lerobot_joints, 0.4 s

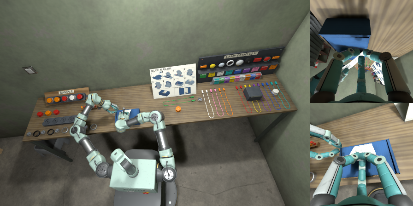R joints 115 -9 -101 100 -151 97 31, 524 171 994, 78 14 -61, -29 -77 -56, 0, tips 0 -10 147, 5 -2 144, -3 5 145. L joints 99 49 -85 72 -93 104 30, 578 270 971, 6 -52 -85, 81 53 -27, 9, tips 0 13 146, 11 -6 146, -11 -6 146. Torso joints 246. Base. Camera -177 -255 2238, 54 12 -83, 6 -99 -10
{"right_j1.pos": 114.9, "right_j2.pos": -8.7, "right_j3.pos": -101.5, "right_j4.pos": 100.2, "right_j5.pos": -150.5, "right_j6.pos": 96.9, "right_j7.pos": 31.4, "right_grip.pos": 0, "right_thumb_x.pos": 0.0, "right_thumb_y.pos": -9.9, "right_thumb_z.pos": 147.2, "right_index_x.pos": 5.0, "right_index_y.pos": -2.0, "right_index_z.pos": 143.9, "right_middle_x.pos": -3.3, "right_middle_y.pos": 4.5, "right_middle_z.pos": 145.4, "left_j1.pos": 98.9, "left_j2.pos": 49.0, "left_j3.pos": -85.3, "left_j4.pos": 72.1, "left_j5.pos": -93.4, "left_j6.pos": 103.7, "left_j7.pos": 30.0, "left_grip.pos": 6, "left_thumb_x.pos": 0.0, "left_thumb_y.pos": 12.7, "left_thumb_z.pos": 146.4, "left_index_x.pos": 10.8, "left_index_y.pos": -6.4, "left_index_z.pos": 146.5, "left_middle_x.pos": -10.7, "left_middle_y.pos": -6.0, "left_middle_z.pos": 146.5, "t1.pos": 245.9, "forward.pos": 0.0, "left.pos": 0.0, "turn_left.pos": 0.0}

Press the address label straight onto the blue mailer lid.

{"right_j1.pos": 115.2, "right_j2.pos": -11.2, "right_j3.pos": -106.9, "right_j4.pos": 105.4, "right_j5.pos": -155.3, "right_j6.pos": 98.0, "right_j7.pos": 40.4, "right_grip.pos": 9, "right_thumb_x.pos": 0.0, "right_thumb_y.pos": 9.4, "right_thumb_z.pos": 135.6, "right_index_x.pos": -14.1, "right_index_y.pos": -8.1, "right_index_z.pos": 131.0, "right_middle_x.pos": 15.1, "right_middle_y.pos": -9.1, "right_middle_z.pos": 129.9, "left_j1.pos": 95.0, "left_j2.pos": 43.8, "left_j3.pos": -82.5, "left_j4.pos": 78.2, "left_j5.pos": -93.8, "left_j6.pos": 95.6, "left_j7.pos": 42.5, "left_grip.pos": 7, "left_thumb_x.pos": 0.0, "left_thumb_y.pos": 12.6, "left_thumb_z.pos": 146.1, "left_index_x.pos": 11.8, "left_index_y.pos": -6.9, "left_index_z.pos": 146.4, "left_middle_x.pos": -11.0, "left_middle_y.pos": -6.3, "left_middle_z.pos": 146.6, "t1.pos": 246.3, "forward.pos": 0.1, "left.pos": -0.1, "turn_left.pos": 0.0}
